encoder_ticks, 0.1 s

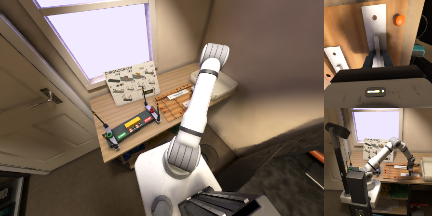R joints 44 52 95 0 33 39, 469 -401 27, 0 0 -100, -99 -12 0, 27. Torso joints 554. Base. Head -23 54. Camera -9 121 776, 54 -23 -81, -39 -92 0
2553,2641,3127,2048,2422,2488,27,554,0,0,2048,1787,2660

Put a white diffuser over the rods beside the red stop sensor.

2553,2642,3127,2048,2421,2488,0,554,0,0,2048,1787,2660
